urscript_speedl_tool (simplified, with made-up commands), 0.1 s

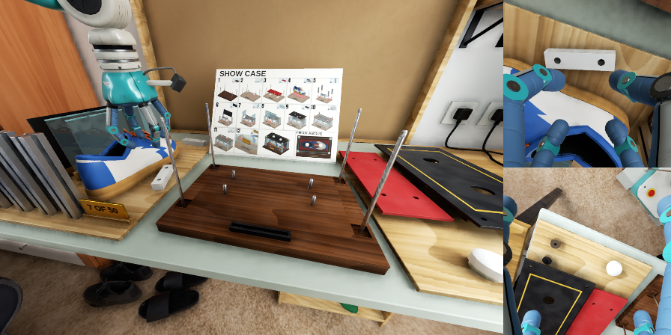R 426 -18 -4, 1 100 1, -86 0 50, 126, tips 0 -73 123, 72 0 123, 0 72 123, -72 0 123. L -223 117 348, -2 99 12, 79 9 -60, 50, tips 0 32 123, 31 0 123, 0 -31 123, -31 0 123. Base. Head 30 29. Camera 245, 0 48 88, 100 0 0

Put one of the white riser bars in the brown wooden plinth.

right: speedl(in_tool([0.000, 0.000, 0.000, 0.00, 0.00, 0.00]), a=5)
right: rq_move(0)
right: set_thumb([0.000, 0.000, 0.000])
right: set_index([0.000, 0.000, 0.000])
right: set_middle([0.000, 0.000, 0.000])
right: set_ring([0.000, 0.000, 0.000])
left: speedl(in_tool([-0.014, 0.010, 0.139, 0.00, 0.00, 0.00]), a=5)
left: rq_move(155)
left: set_thumb([0.000, 0.000, 0.000])
left: set_index([0.000, 0.000, 0.000])
left: set_middle([0.000, 0.000, 0.000])
left: set_ring([0.000, 0.000, 0.000])
set_base([0.000, 0.000, 0.00])
set_head([0.00, 0.00])
